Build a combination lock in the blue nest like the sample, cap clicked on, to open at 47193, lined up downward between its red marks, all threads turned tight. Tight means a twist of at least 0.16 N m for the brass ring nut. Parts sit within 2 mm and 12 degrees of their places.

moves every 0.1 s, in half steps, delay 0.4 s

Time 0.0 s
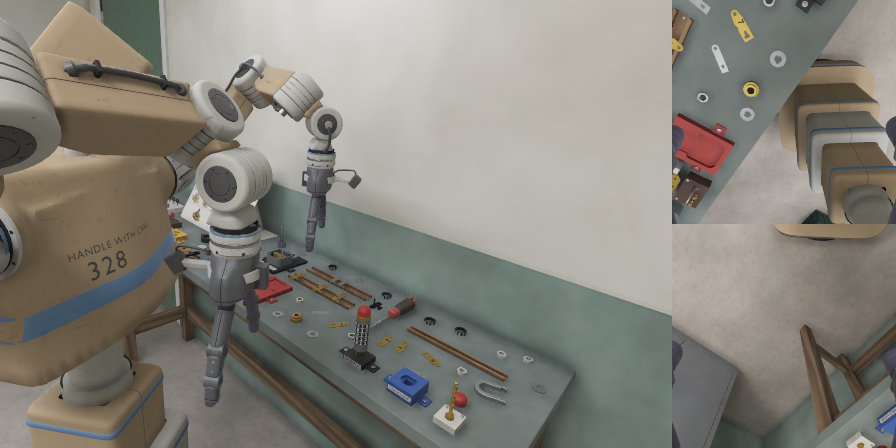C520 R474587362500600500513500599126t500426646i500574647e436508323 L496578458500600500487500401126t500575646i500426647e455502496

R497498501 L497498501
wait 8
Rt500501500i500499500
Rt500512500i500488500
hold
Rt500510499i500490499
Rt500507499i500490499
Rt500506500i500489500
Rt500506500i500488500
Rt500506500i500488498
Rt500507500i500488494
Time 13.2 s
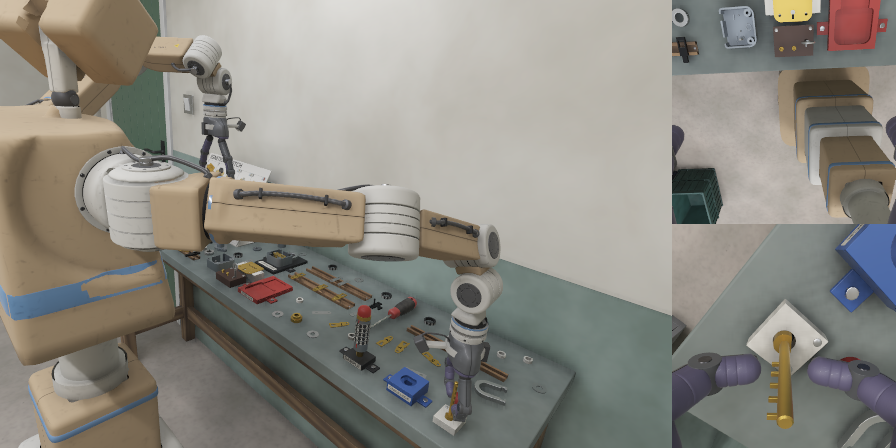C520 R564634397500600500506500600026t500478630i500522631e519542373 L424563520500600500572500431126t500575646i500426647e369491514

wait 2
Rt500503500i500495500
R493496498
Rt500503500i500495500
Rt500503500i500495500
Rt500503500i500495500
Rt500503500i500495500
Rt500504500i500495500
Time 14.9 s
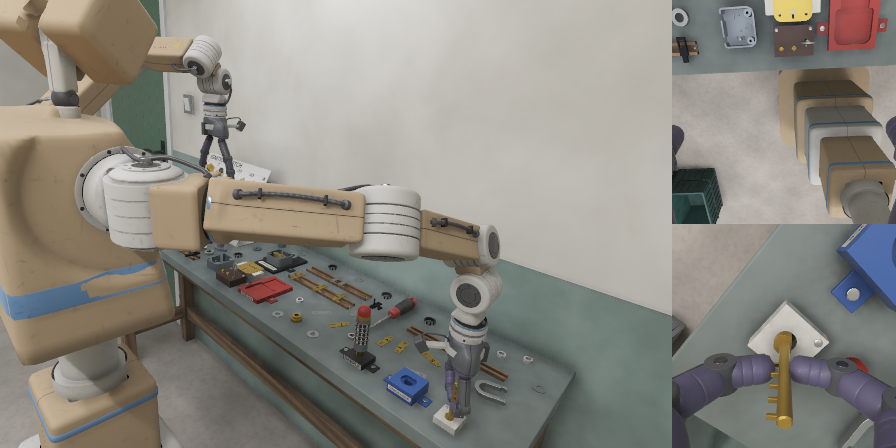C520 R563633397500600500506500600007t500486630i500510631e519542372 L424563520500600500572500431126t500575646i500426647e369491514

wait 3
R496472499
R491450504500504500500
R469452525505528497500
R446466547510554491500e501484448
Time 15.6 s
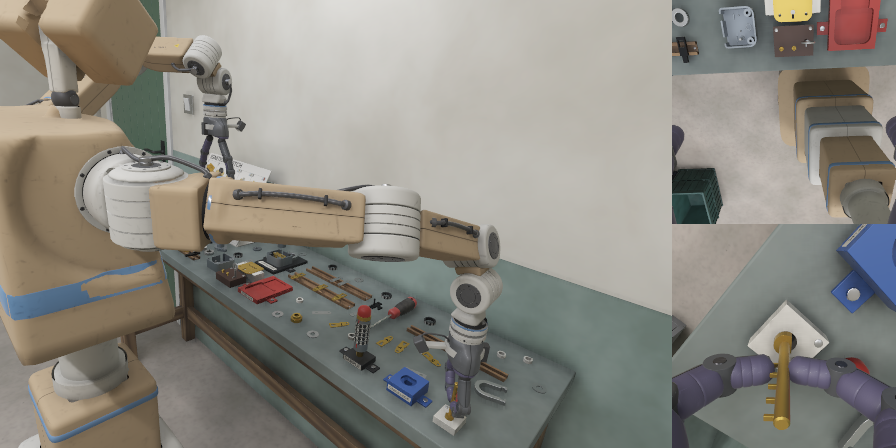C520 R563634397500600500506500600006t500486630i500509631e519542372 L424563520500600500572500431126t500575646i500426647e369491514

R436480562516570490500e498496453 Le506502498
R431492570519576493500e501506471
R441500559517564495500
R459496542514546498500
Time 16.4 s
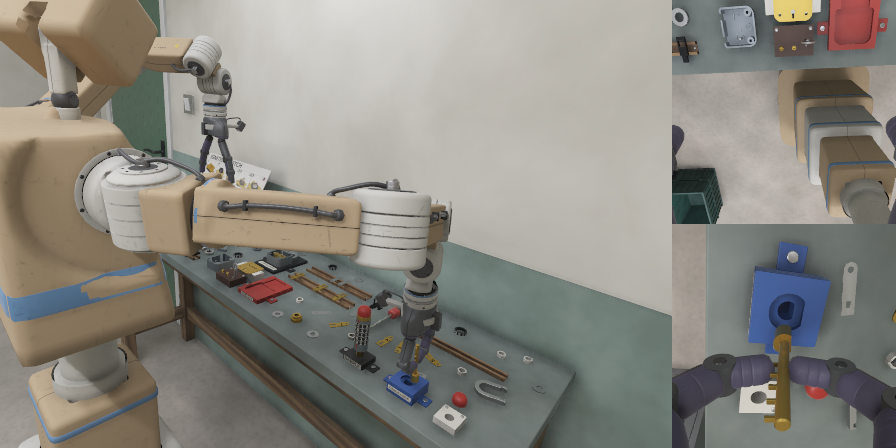C520 R548625413511599511562484577006t500486630i500509631e518539360 L424563520500600500572500431126t500575646i500426647e370492514

hold
hold
hold
hold
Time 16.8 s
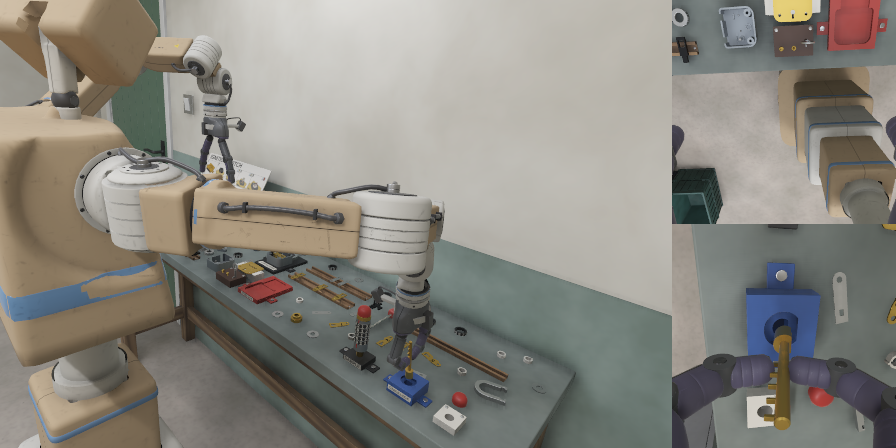C520 R546625415512598513567483572006t500486630i500509631e518540359 L424563520500600500572500431126t500575646i500426647e370492514

hold
R498496501
hold
hold
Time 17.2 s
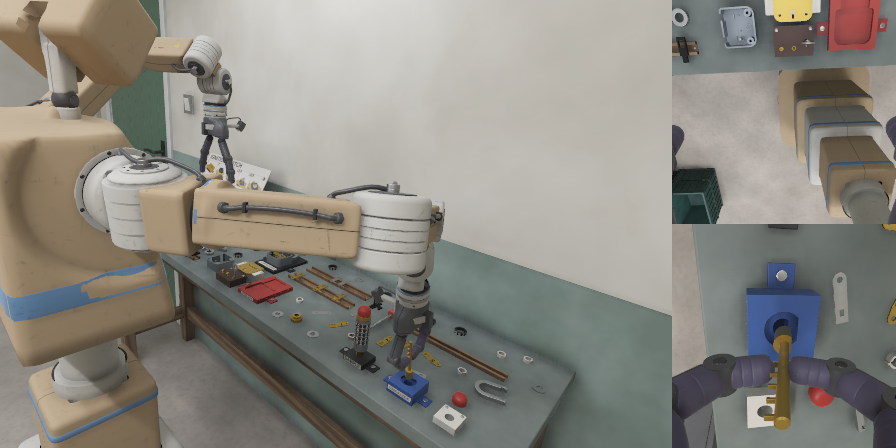C520 R546625415512598513567483572006t500486630i500509631e518539359 L424563520500600500572500431126t500575646i500426647e370492514

hold
R498510501501504502500
R499522502499506502500
R497518503499504502500
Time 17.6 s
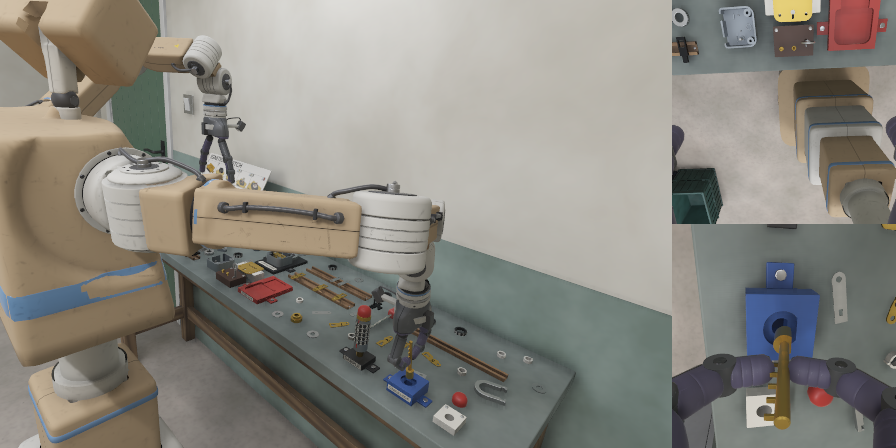C520 R546625415512598513567483572006t500486630i500509631e518539359 L424563520500600500572500431126t500575646i500426647e370492514

R497506503
hold
R495498497
hold
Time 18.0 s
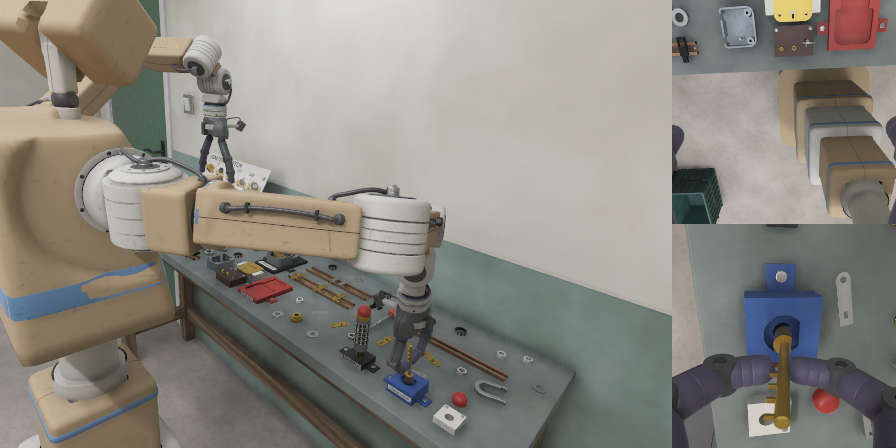C520 R547628415511599512569484570006t500486630i500509631e518541361 L424563520500600500572500431126t500575646i500426647e370492514

hold
R498496499497500503500
R498498501493500506500
R501498504490500509500
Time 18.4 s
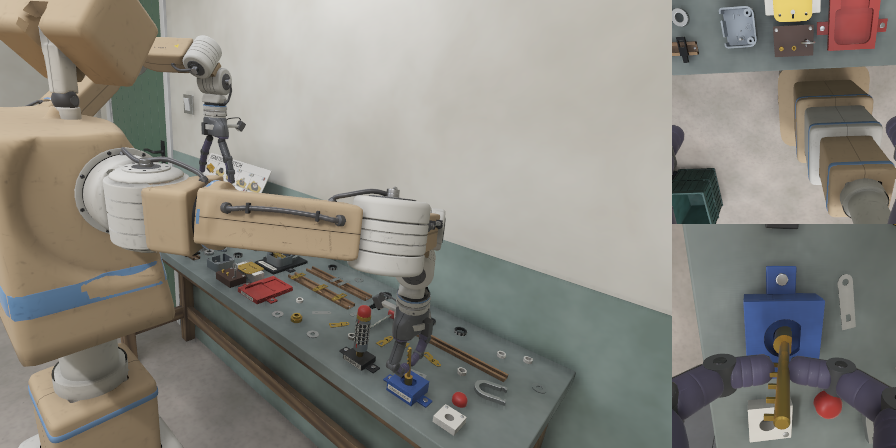C520 R546629415511599512569484570006t500486630i500509631e518541361 L424563520500600500572500431126t500575646i500426647e370492514

R502498506487500512500
R502498508487500512500
R502498506488500511500
R499496502493500506500
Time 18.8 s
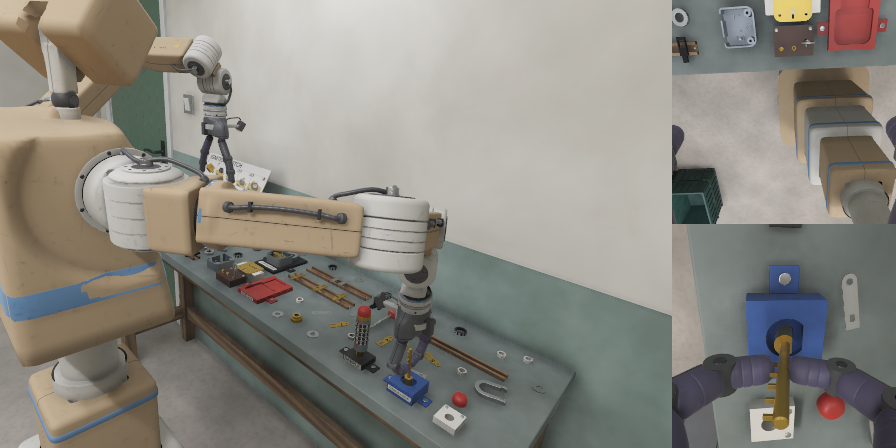C520 R547630415507599509570489571006t500486630i500509631e519541363 L424563520500600500572500431126t500575646i500426647e370492514

R498496501
hold
hold
R496506499
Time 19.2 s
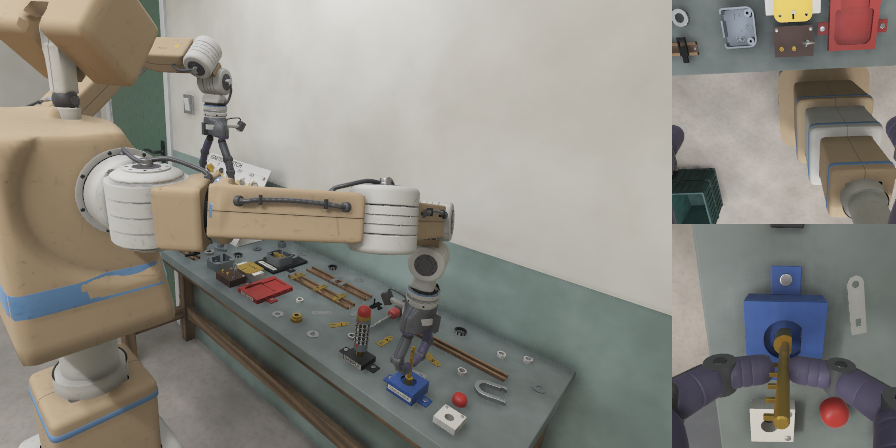C520 R548630417499600500570501571006t500486630i500509631e518541375 L424563520500600500572500431126t500575646i500426647e370492514

R496516501e497508513
R496516499e500504515
R496508499
R496502499
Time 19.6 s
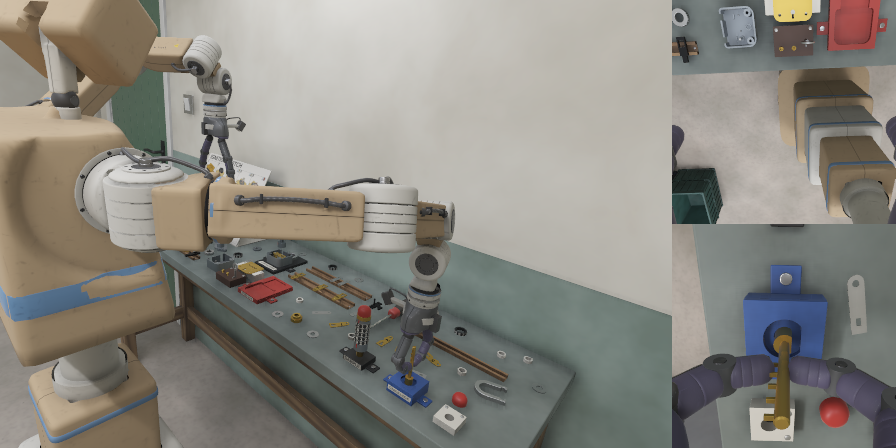C520 R548630416499600500570501571006t500486630i500509631e518541377 L424563520500600500572500431126t500575646i500426647e369492514

hold
hold
Rt500501500i500497499
Rt500501500i500499500
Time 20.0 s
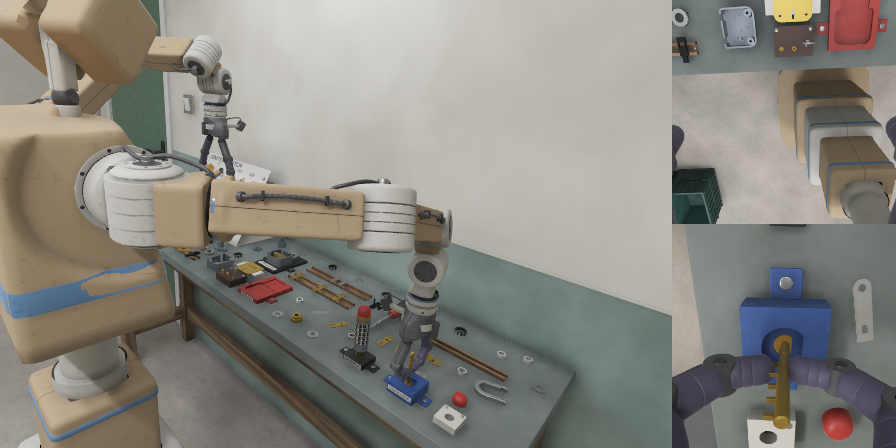C520 R548634417499600499570501571006t500486630i500509631e518542378 L424563520500600500572500431126t500575646i500426647e369491514

Rt500498500i500502500
Rt500495500i500504500
R498498499t500490500i500511499
Rt500494500
Rt500498500i500507500
Ri500502500
hold
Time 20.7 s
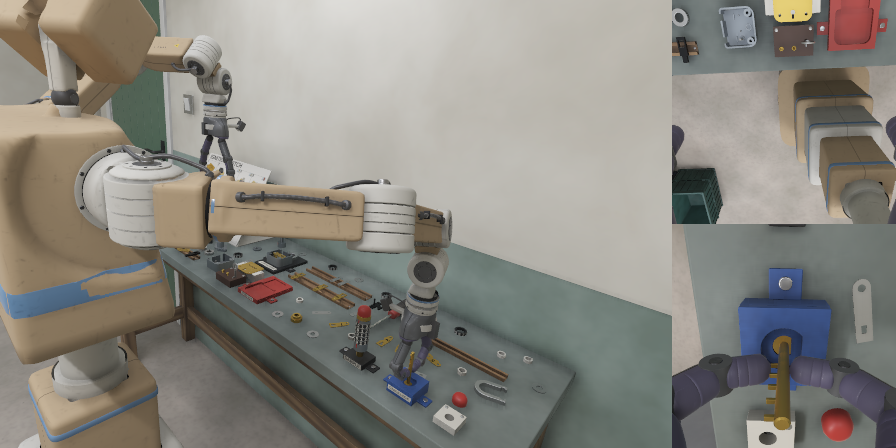C520 R548634417499600500570501571013t500483630i500512631e518542378 L424563520500600500572500431126t500575646i500426647e370491514

Rt500501500
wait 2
R496474499t500490500i500510500
R496448499e500466500
R496424499e498444501
R492410502e495436503
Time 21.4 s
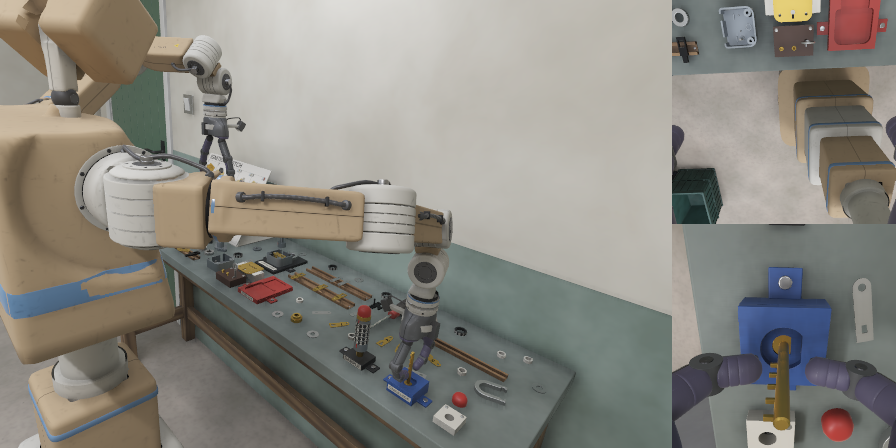C520 R548634417499600500570501571024t500479630i500520631e518542378 L424563520500600500572500431126t500575646i500426647e369491514

R482404519500492500500e490434517
R466416538498482501500e485440531
R445444566498470501500e482454550
R427474591500460500500e481476569
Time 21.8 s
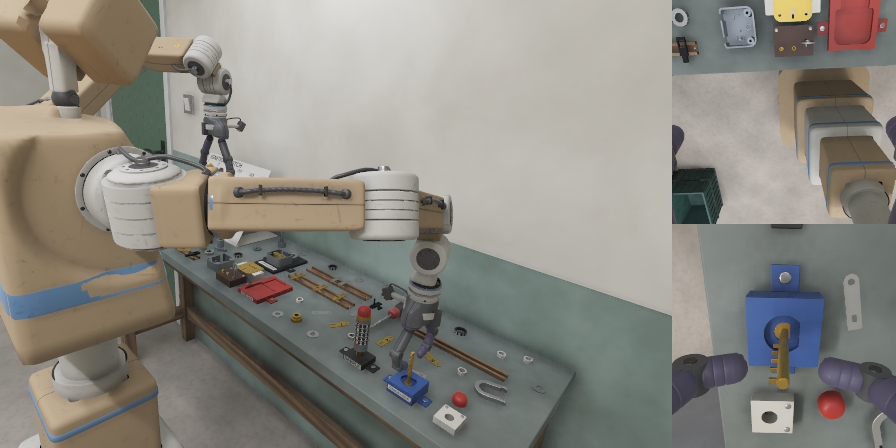C520 R548625416499600500570501571042t500470630i500529631e518536376 L424563520500600500572500431126t500575646i500426647e369491514

R418494600500456500500e477490580
R415498603500454500500e471498588
R415498603502454501500e464500592
R415498603502454501500e454500595
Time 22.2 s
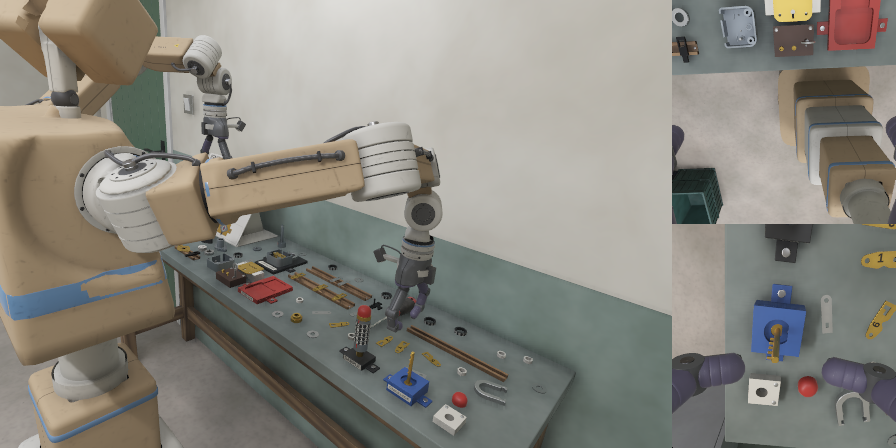C520 R541608425499600500561501580044t500469630i500530631e516523381 L424563520500600500572500431126t500575646i500426647e370491514

R415498603502452499500
R417498600502454499500
R425498592502458499500
R437498576502464499500
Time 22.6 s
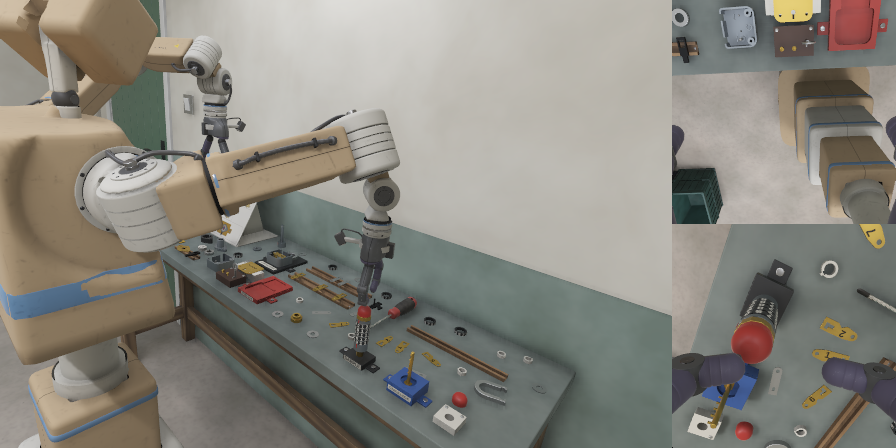C520 R525608447500600499531501595044t500469630i500530631e510521397 L424563520500600500572500431126t500575646i500426647e370491514

R454498553502474499500
R466498538502482499500
R484498517
R496498501500498500500
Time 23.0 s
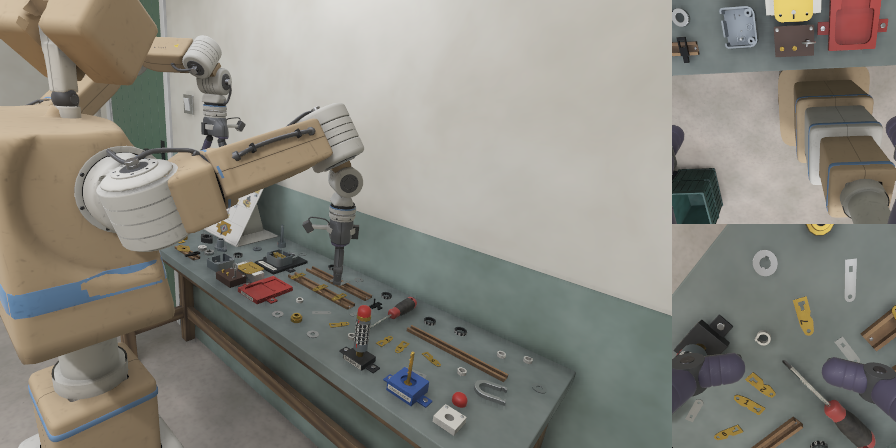C520 R508608468500600500498500600044t500469630i500530631e497522417 L424563521500600500572500431126t500575646i500426647e370491514

hold
hold
hold
hold
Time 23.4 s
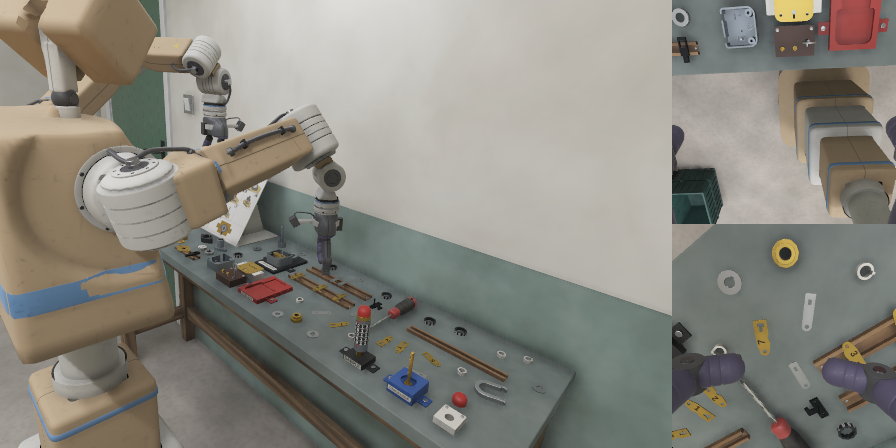C520 R500608478500600500484500599044t500469630i500530631e488523425 L423563521500600500572500431126t500575646i500426647e369491514

R498498494
R500498492
R500498492
hold
hold
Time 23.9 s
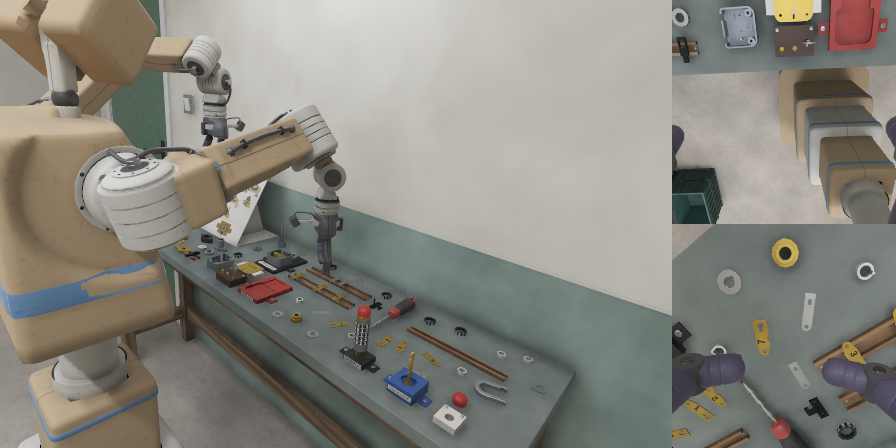C520 R501608478500600500484500599044t500469630i500530631e488523425 L424563521500600500572500431126t500575646i500426647e369491514

hold
B502503500
B505509500
B509517500
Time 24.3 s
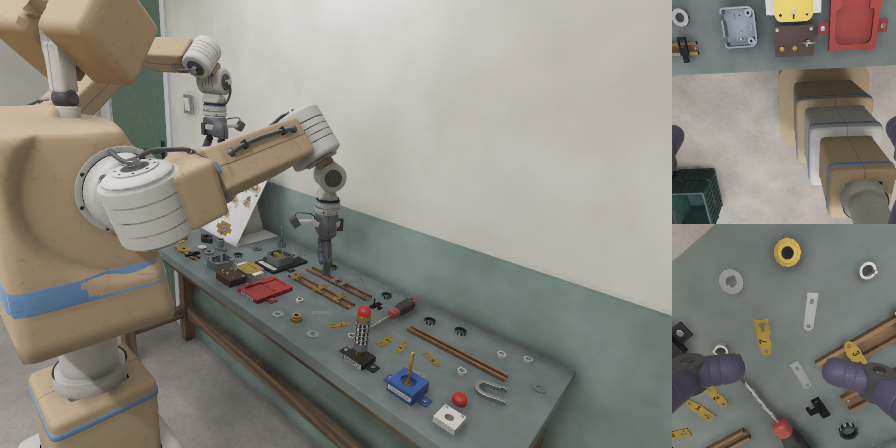C520 R501608477500600500484500599044t500469630i500530631e489523425 L424563521500600500572500431126t500575646i500426647e369491514

B513524500
B516531500
B520538500
B524545499
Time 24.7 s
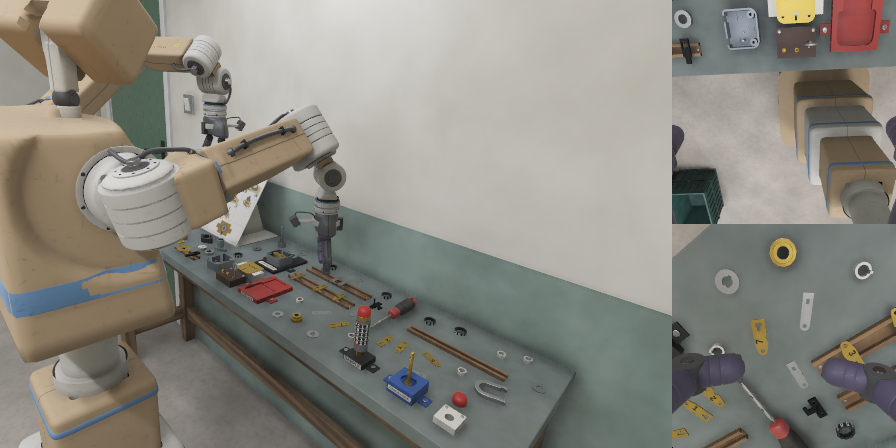C520 R500608479500600500484500599044t500469630i500530631e488523427 L423562522500600500572500431126t500575646i500426647e369491516

B526550499
B529555500
B531558500
B532560500
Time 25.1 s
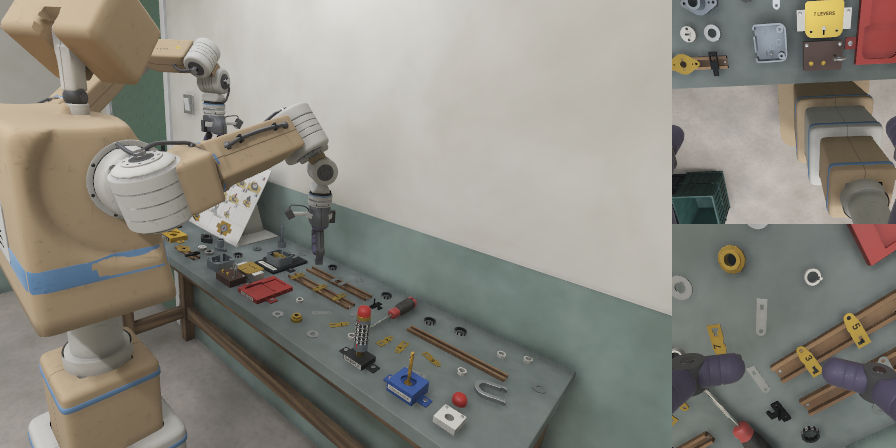C520 R495608495500600500484500599044t500469630i500530631e483523440 L418563538500600500572500431126t500575646i500426647e365491529

B533563499
B534564499
B534564500
B533562500
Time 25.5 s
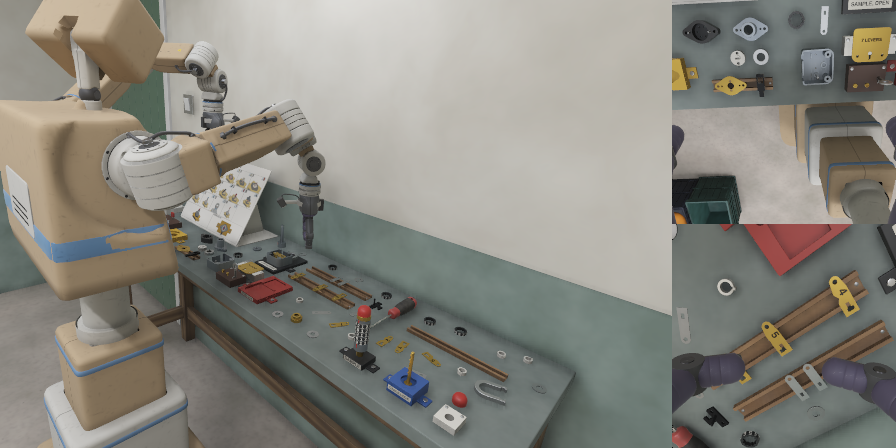C520 R487608520500600500484500599044t500469630i500530631e476523464 L410563564500600500572500430126t500575646i500426647e357491554

B532562499
B531559499
B528553500
B527550500
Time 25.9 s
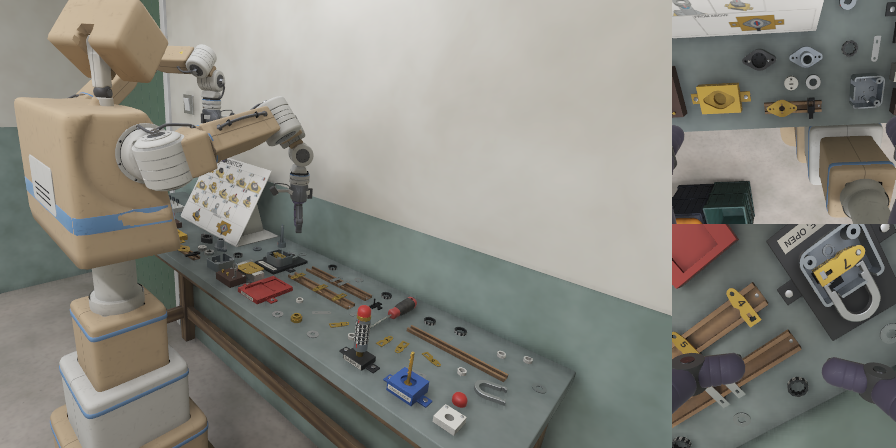C520 R477608549500600500484500599044t500469630i500530631e466523493 L400563593500600500572500430126t500575646i500426647e347491583

B523544500
B520538500
B517532500
B513525499
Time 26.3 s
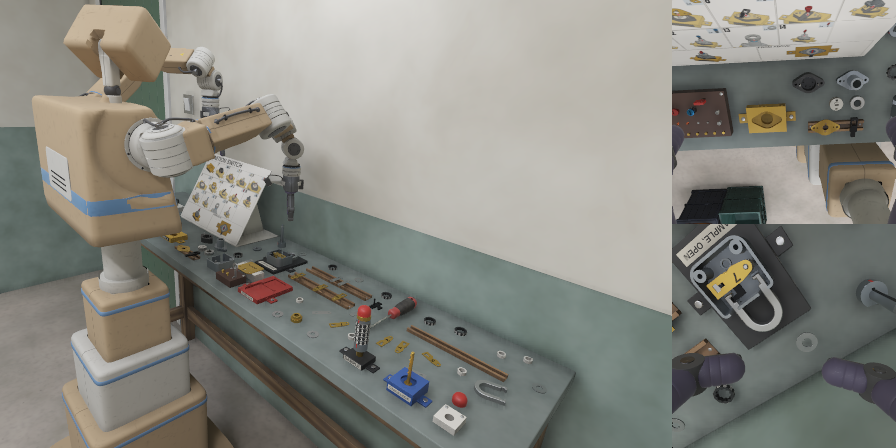C520 R469608575500600500484500599044t500469630i500530631e458523520 L392563619500600500572500430126t500575646i500426647e339491610

B509517499
B505508500
hold
hold
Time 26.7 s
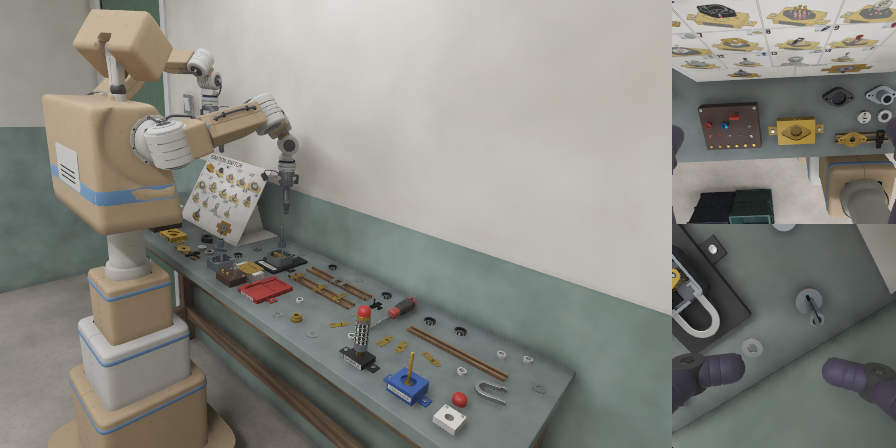C520 R464608592500600500485500599044t500469630i500530631e452523537 L387563635500600500572500430126t500575646i500426647e333491627

hold
hold
hold
hold
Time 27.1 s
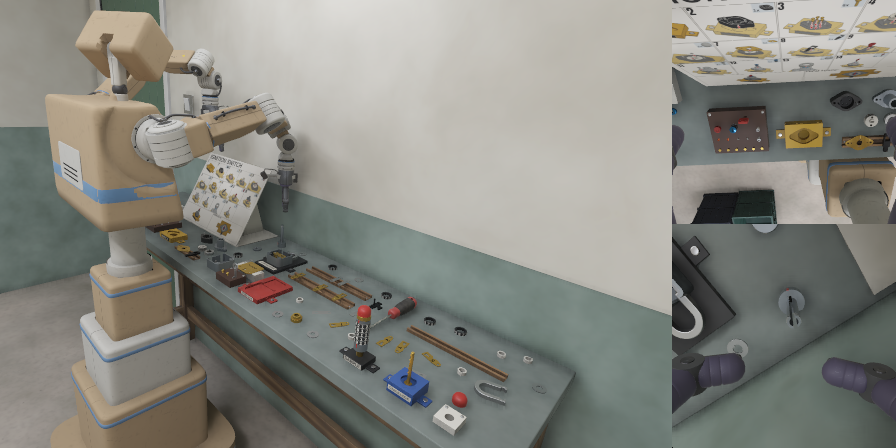C520 R463608595500600500485500599044t500469630i500530631e451523542 L386563639500600500572500430126t500575646i500426647e332491632

hold
hold
R497510495
R495522495
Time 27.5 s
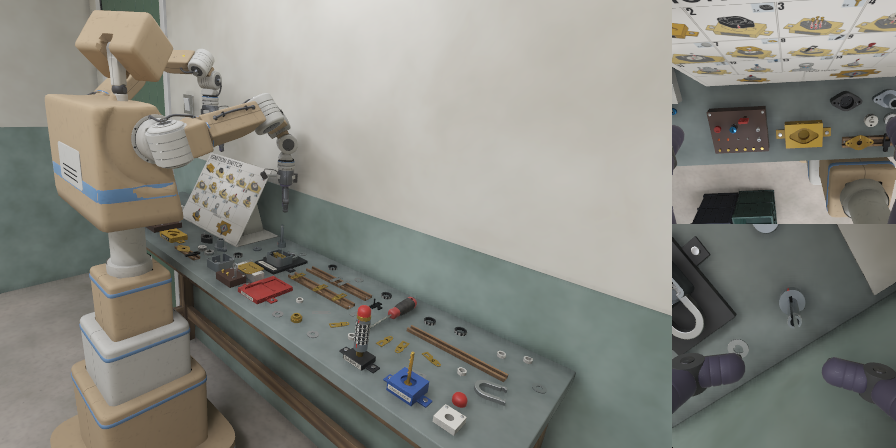C520 R463608595500600500485500599044t500469630i500530631e450523543 L386563639500600500572500430126t500575646i500426647e332491633

R493526496
R493522496
R495512497
hold
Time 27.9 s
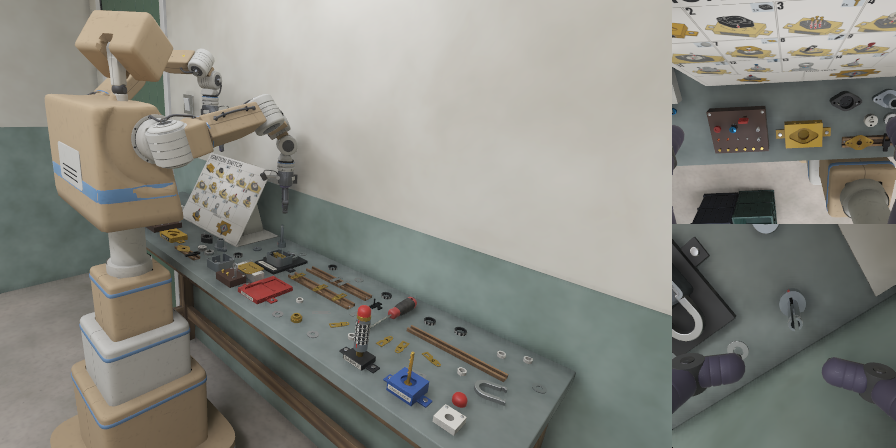C520 R462610595500600500485500599044t500469630i500530631e451524543 L386563639500600500572500430126t500575646i500426647e332491633

hold
hold
hold
R498516501502476499500
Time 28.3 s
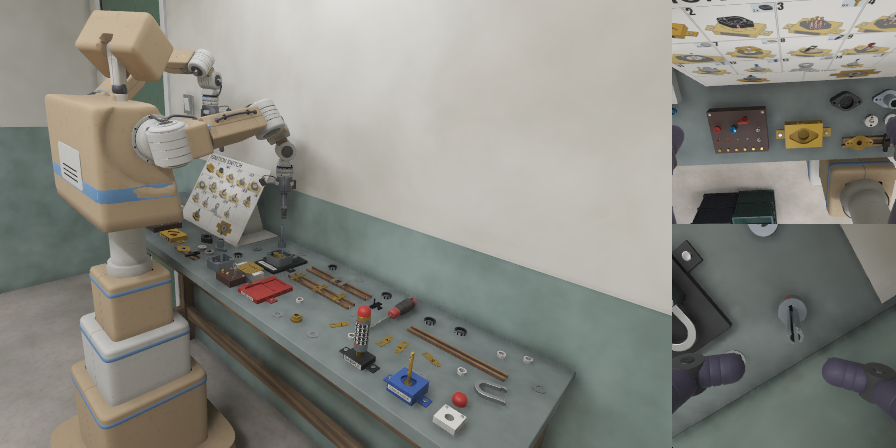C520 R462614595500600500485500599044t500469630i500530631e451527543 L386563639500600500572500430126t500575646i500426647e332491633

R497536505502452499500
R496548507500452500500
R497552505500462500500
R496554501502478499500
R498554499
R499554496e489560511
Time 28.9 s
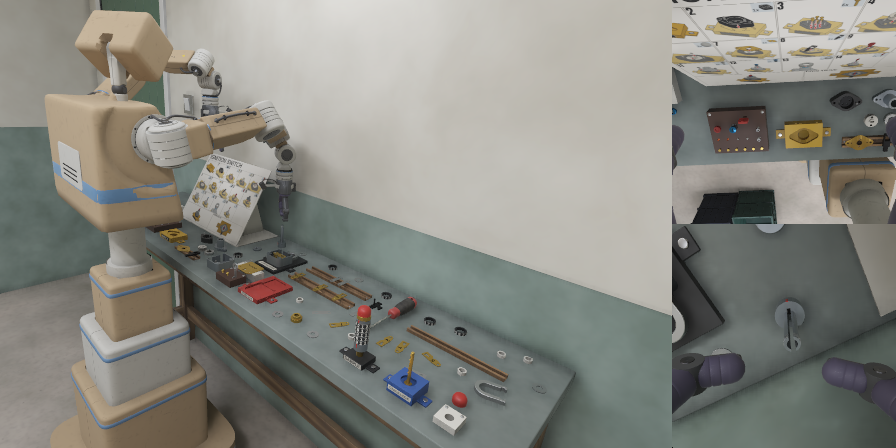C520 R461618596500600500468500595044t500469630i500530631e450529544 L386563639500600500572500430126t500575646i500426647e332491633

R499550496
R498546494
R499538496500500500500
R497526497
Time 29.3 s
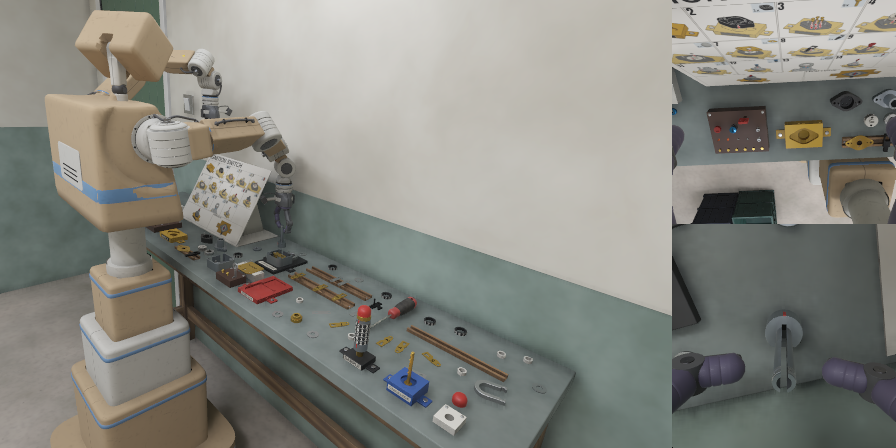C520 R461630597500600500451500587044t500469630i500530631e448537547 L386563639500600500572500430126t500575646i500426647e332491633

R497514497
hold
R498498494
hold
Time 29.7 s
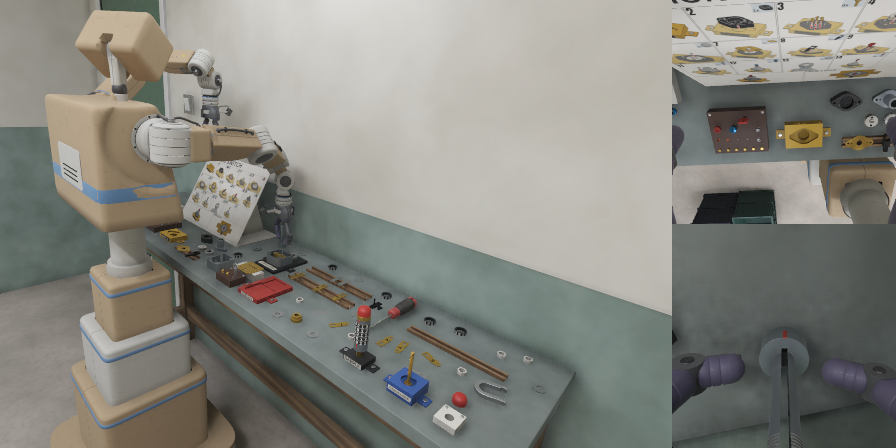C520 R461641597500600500452500588044t500469630i500530631e445547548 L386563639500600500572500430126t500575646i500426647e332491633

hold
Rt500502500i500495500
hold
Rt500507500i500495500
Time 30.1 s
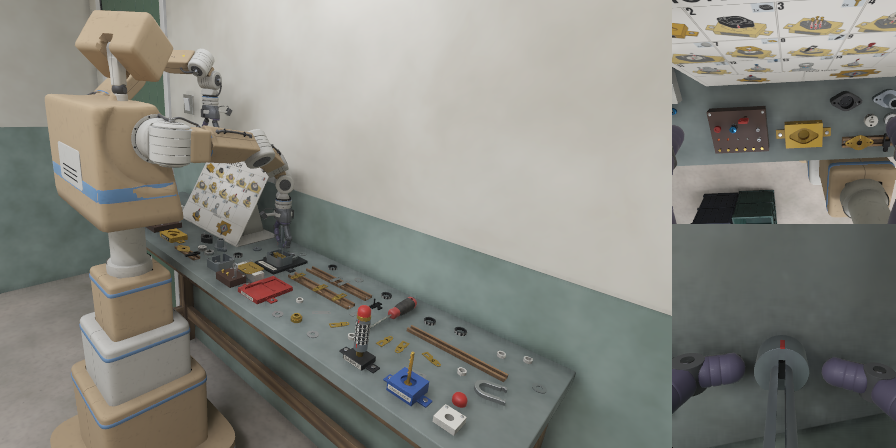C520 R461643597500600500452500587044t500469630i500530631e444549549 L386563639500600500572500430126t500575646i500426647e332491633

Ri500495500
Ri500495500
Rt500502500i500495500
Rt500502500i500495500
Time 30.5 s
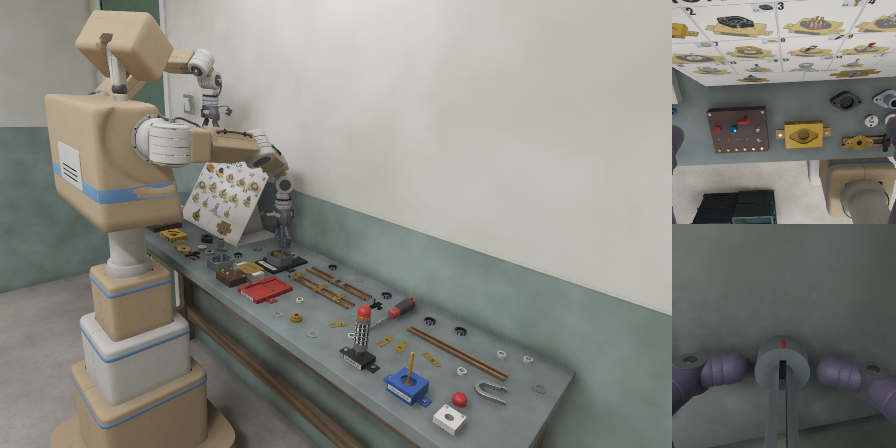C520 R461643597500600500452500587038t500471630i500526631e444549549 L386563639500600500572500430126t500575646i500426647e332491633

Rt500499499i500498499
Rt500501498i500495497
Rt500504497i500491495
Rt500506497
Rt500507498i500490497
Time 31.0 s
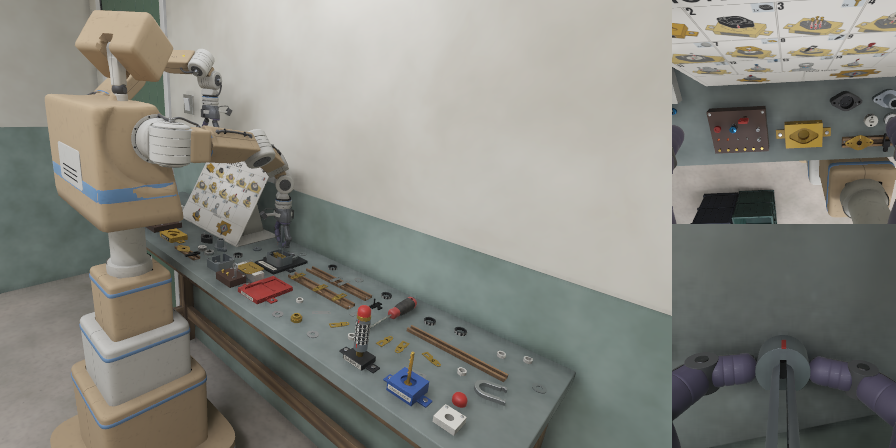C520 R461643597500600500452500588028t500477631i500521631e444549549 L386563639500600500572500430126t500575646i500426647e332491633

hold
Rt500507498
Ri500490496
hold
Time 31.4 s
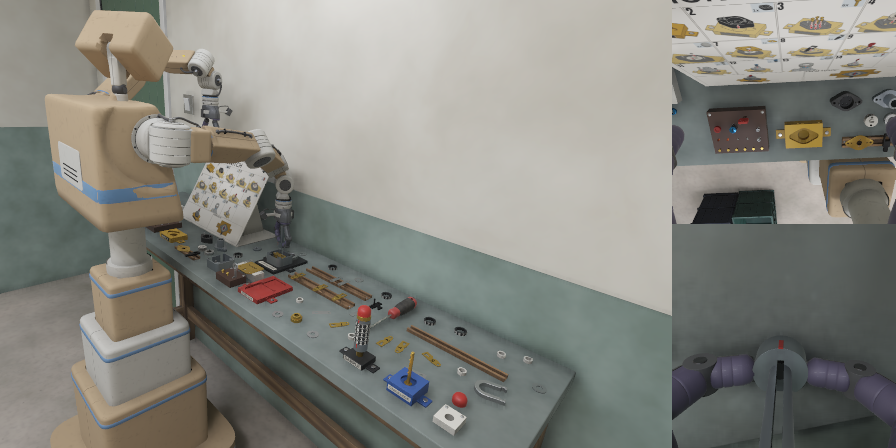C520 R461643597500600500452500587026t500476629i500519629e444549549 L386563639500600500572500430126t500575646i500426647e332491633

hold
R499474496
R498446494
R498420494
R498404492
R501396489
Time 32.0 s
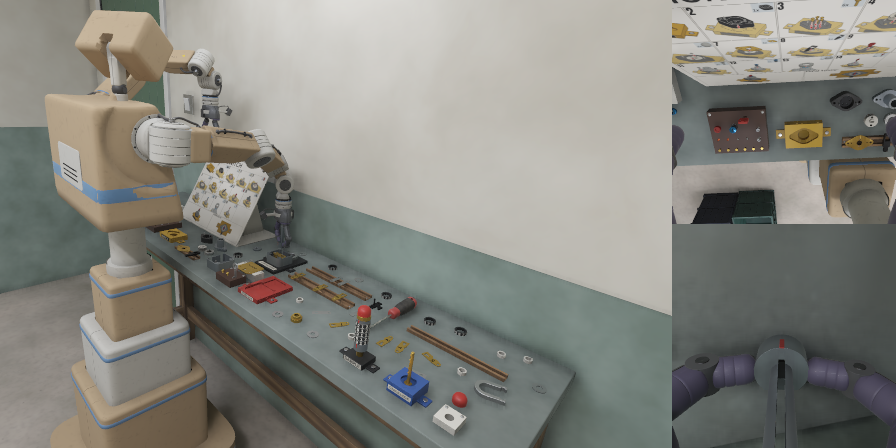C520 R461643597500600500452500588025t500477630i500519630e444549549 L386563639500600500572500430126t500575646i500426647e332491633

R506398482
R524410456498496501500
R542426427498494501500
R559456402501490502500e568454415
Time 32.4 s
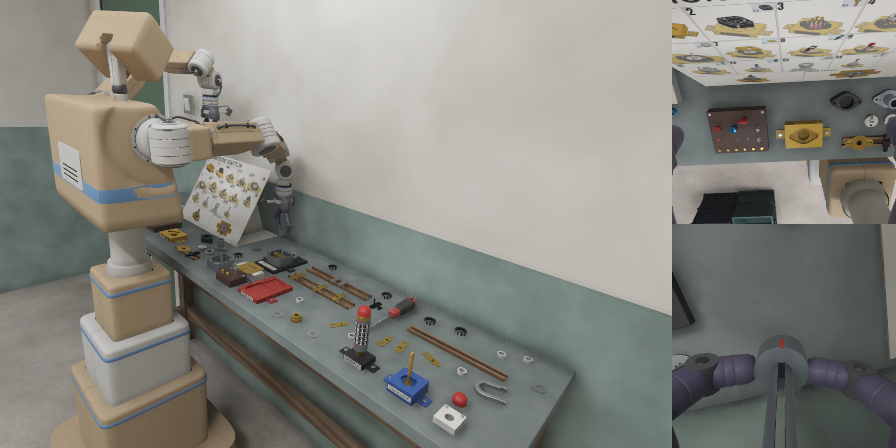C520 R461628597500600501452499587025t500477630i500519630e449538546 L386563639500600500572500430126t500575646i500426647e332491633

R568482389501488502500
R574496381499490502500
R576498380498490501500
R570498384498488501500
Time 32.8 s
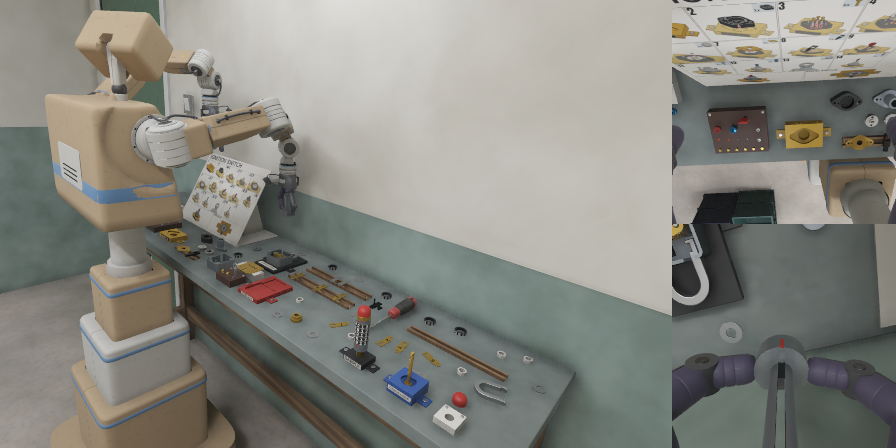C520 R466609589501600500450500586025t500477630i500519630e457524537 L386563639500600500572500430126t500575646i500426647e332491633

R570498384498488501500
R572498383498488501500e521496416
R574498383498488499500e514496420
R571498388499490498500e508500430
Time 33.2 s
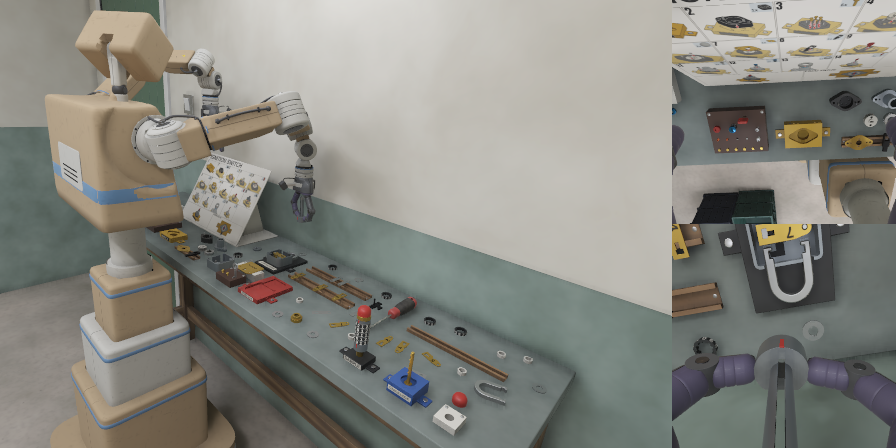C520 R482608566500600501443499582025t500477630i500519630e471519514 L386563639500600500572500430126t500575646i500426647e332491632

R570498388500490500500
R563496396498490501500
R553496411498490499500e503516464
R539496436
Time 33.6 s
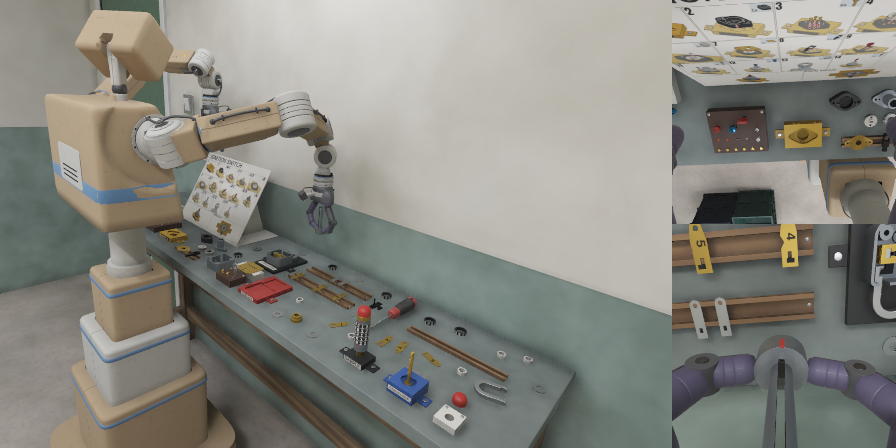C520 R498608541499600500435499576025t500477630i500519630e476519494 L386563639500600500572500430126t500575646i500426647e332491633

R524496458499496498500
R511494478
hold
R498496499498500499500
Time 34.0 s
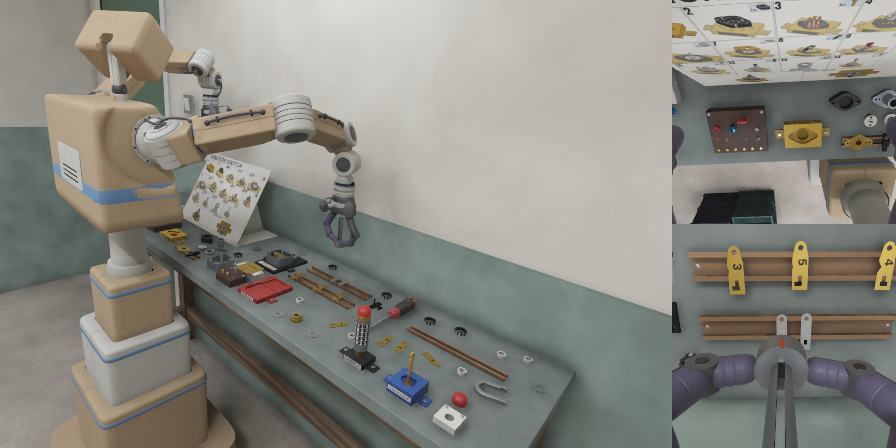C520 R512608519499600501430499571025t500477630i500519630e477521481 L386563638500600500572500430126t500575646i500426647e332491633

hold
R496496501
hold
hold
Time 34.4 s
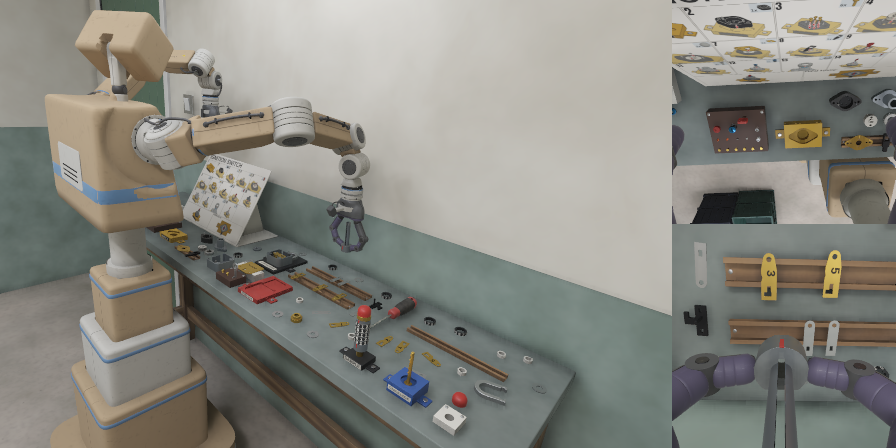C520 R516608513499600501429499570025t500477630i500519630e477522478 L386563639500600500572500430126t500575646i500426647e332492633

R494496502
R493494504
hold
hold
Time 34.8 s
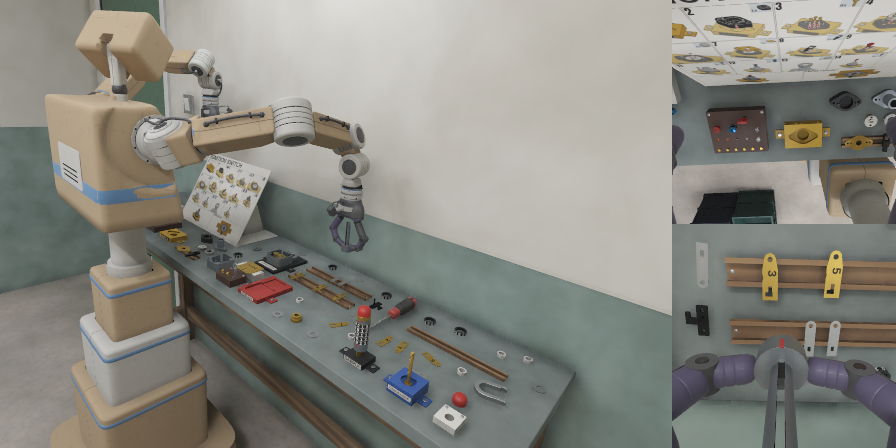C520 R516608513499600500429500570025t500477630i500519630e477521479 L386563639500600500572500430126t500575646i500426647e332491633

hold
B499499500
B497494500
B494488500
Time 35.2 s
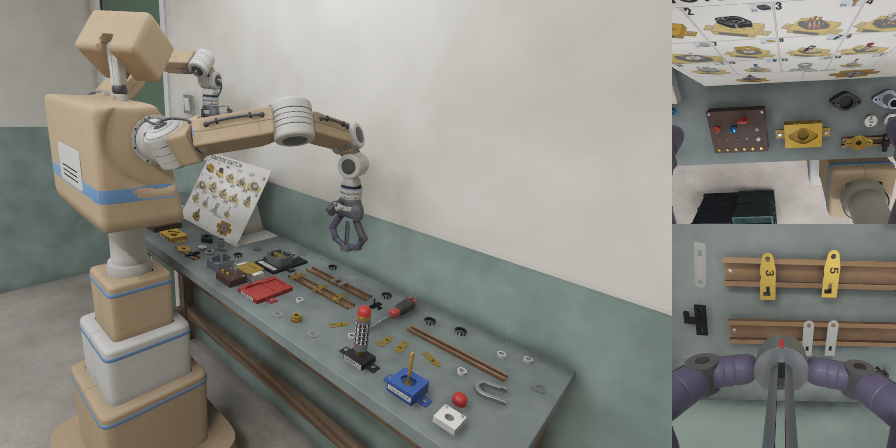C520 R515608514499600500429500570025t500477630i500519630e477521479 L386563639500600500572500430126t500575646i500426647e332491633

B491482500
B487476500
B484470500
B482465500
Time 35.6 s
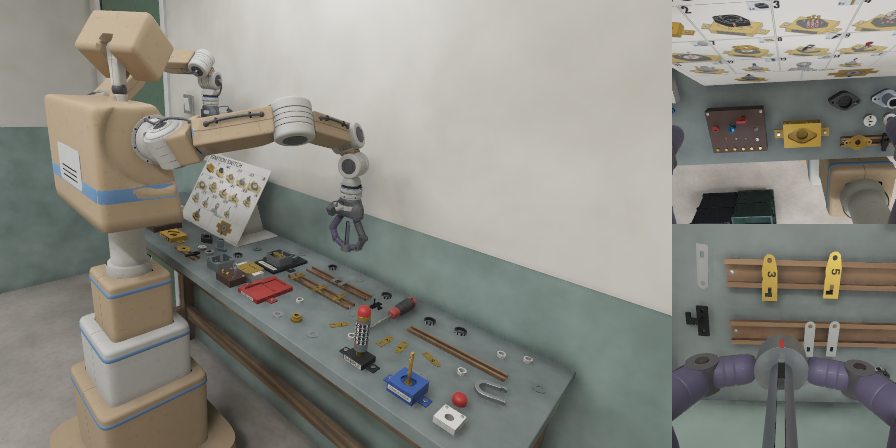C520 R516608513500600500429500570025t500477630i500519630e477521478 L386563637500600500572500430126t500575646i500426647e332491632

B480460500
R498498501 B477455500
B475453500
B474450500
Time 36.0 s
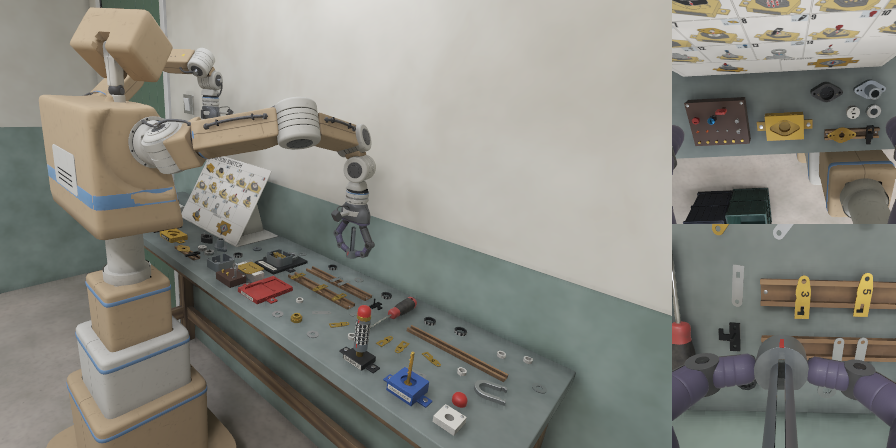C520 R520608500500600500429500570025t500477630i500519630e481521467 L390563625500600500572500430126t500575646i500426647e335491621

B473449500
B473447500
B472447500
B473448500
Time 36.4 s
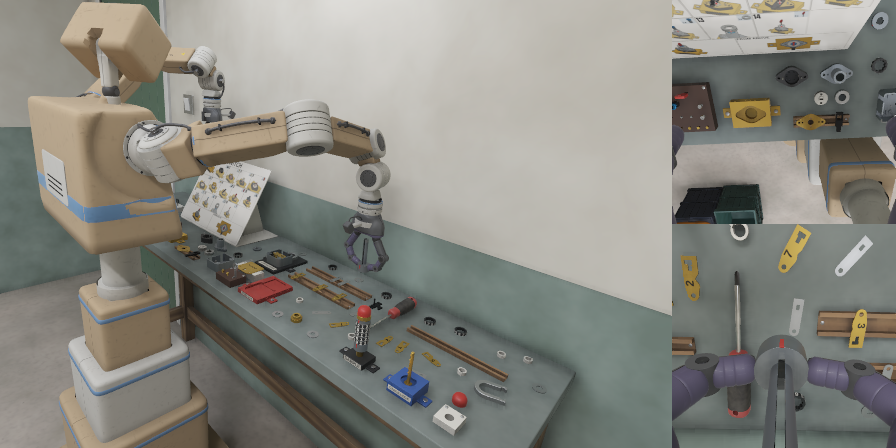C520 R527608480499600500429500570025t500477630i500519630e487521448 L397563604500600500572500430126t500575646i500426647e342491601

B474450500
B475451500
B477455500
B478459500
